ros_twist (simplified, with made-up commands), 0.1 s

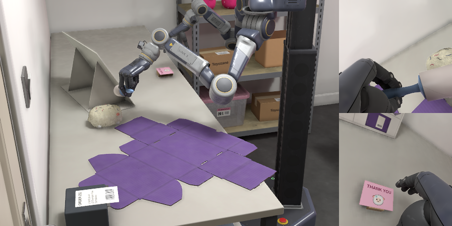R 427 -245 126, 0 0 -100, 100 0 0, 96, tips 15 -12 123, 21 106 124, 4 106 125, -13 107 122, -28 104 102. L 569 370 144, 10 16 -98, -81 -56 -17, 0, tips 14 -43 122, 23 -51 124, 6 -49 122, -10 -43 56, -22 -41 51. Base. Camera 271 1963 792, 8 -91 -41, -100 -8 -3

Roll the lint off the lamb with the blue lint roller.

right_twist: {linear: {x: 0.003, y: 0.002, z: -0.001}, angular: {x: 0.00, y: 0.00, z: 0.00}}
right_gripper: {position: 0.096}
right_thumb: {thumb_x: 0.000, thumb_y: 0.000, thumb_z: 0.000}
right_index: {index_x: 0.000, index_y: 0.000, index_z: 0.000}
right_middle: {middle_x: 0.000, middle_y: 0.000, middle_z: 0.000}
right_ring: {ring_x: 0.000, ring_y: 0.000, ring_z: 0.000}
right_little: {little_x: 0.000, little_y: 0.000, little_z: 0.000}
left_twist: {linear: {x: 0.027, y: 0.019, z: 0.002}, angular: {x: 0.01, y: 0.03, z: 0.12}}
left_gripper: {position: 0.000}
left_thumb: {thumb_x: 0.000, thumb_y: 0.000, thumb_z: 0.000}
left_index: {index_x: 0.000, index_y: 0.000, index_z: 0.000}
left_middle: {middle_x: 0.000, middle_y: 0.000, middle_z: 0.000}
left_ring: {ring_x: 0.000, ring_y: 0.000, ring_z: 0.000}
left_little: {little_x: 0.000, little_y: 0.000, little_z: 0.000}
cmd_vel: {linear: {x: 0.000, y: 0.000}, angular: {z: 0.00}}
